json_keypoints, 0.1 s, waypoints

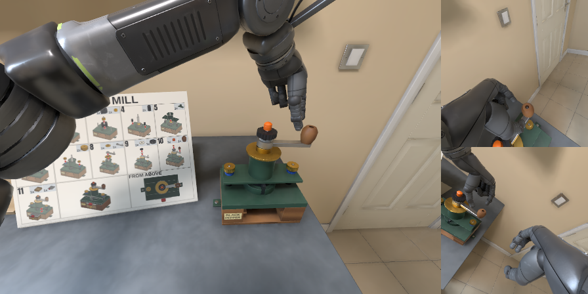R 402 -322 303, 0 0 -100, 100 1 0, 36, tips 15 21 124, 23 72 125, 6 72 126, -10 40 66, -21 39 60. L 532 -166 240, -15 -31 -94, -88 47 -2, 24, tips 15 -20 124, 15 -74 125, 7 -44 74, -10 -39 65, -21 -39 58. Base. Head 0 17. Camera 218 -3 363, 85 0 -52, 0 -100 0
{"right": {"points": [402.6, -321.5, 423.4, 374.5, -321.9, 303.4, 430.2, -321.6, 303.3], "thumb": [14.9, 21.5, 124.2], "index": [23.4, 72.0, 125.0], "middle": [6.1, 72.3, 125.8], "ring": [-10.0, 40.5, 65.9], "little": [-21.4, 39.0, 59.8]}, "left": {"points": [549.2, -128.8, 352.2, 512.3, -155.8, 239.1, 551.0, -176.4, 239.9], "thumb": [15.1, -20.0, 123.9], "index": [15.5, -74.1, 125.4], "middle": [6.5, -43.5, 74.0], "ring": [-9.8, -39.1, 64.7], "little": [-21.4, -39.2, 58.0]}, "base": [0.0, 0.0, 0.000], "head": [-0.001, 0.297]}

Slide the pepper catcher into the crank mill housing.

{"right": {"points": [402.9, -321.4, 423.2, 375.0, -321.9, 303.3, 430.4, -321.6, 303.2], "thumb": [14.7, 21.8, 124.4], "ring": [-10.1, 40.5, 65.2], "little": [-20.6, 38.8, 59.9]}, "left": {"points": [550.9, -126.8, 353.0, 513.7, -153.6, 239.9, 552.8, -174.5, 240.7], "thumb": [15.2, -20.3, 123.9], "index": [14.5, -74.9, 125.4], "middle": [6.5, -43.6, 73.7], "ring": [-9.8, -39.2, 65.6], "little": [-21.3, -39.2, 59.1]}, "base": [0.0, -0.1, 0.000], "head": [0.000, 0.299]}
